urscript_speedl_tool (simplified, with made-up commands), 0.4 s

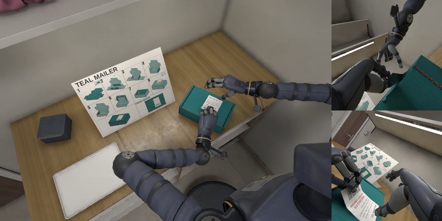R 226 728 525, -61 77 20, -73 -64 24, 88, tips 15 -5 124, 24 98 125, 6 98 125, -9 40 66, -21 39 59. L 197 771 442, 5 44 90, -30 86 -40, 0, tips 15 -42 124, 23 -54 125, 6 -53 125, -10 -43 56, -22 -42 51. Base. Camera 870, -1 86 50, 100 1 0

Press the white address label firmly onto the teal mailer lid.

right: speedl(in_tool([-0.007, -0.012, 0.077, 0.00, 0.00, 0.00]), a=5)
right: rq_move(21)
right: set_thumb([0.000, 0.000, 0.000])
right: set_index([0.000, 0.000, 0.000])
right: set_middle([0.000, 0.000, 0.000])
right: set_ring([0.000, 0.000, 0.000])
right: set_little([0.000, 0.000, 0.000])
left: speedl(in_tool([0.000, 0.000, 0.000, 0.00, 0.00, 0.00]), a=5)
left: rq_move(255)
left: set_thumb([0.000, 0.000, 0.000])
left: set_index([0.000, 0.000, 0.000])
left: set_middle([0.000, 0.000, 0.000])
left: set_ring([0.000, 0.000, 0.000])
left: set_little([0.000, 0.000, 0.000])
set_base([0.000, 0.000, 0.000])
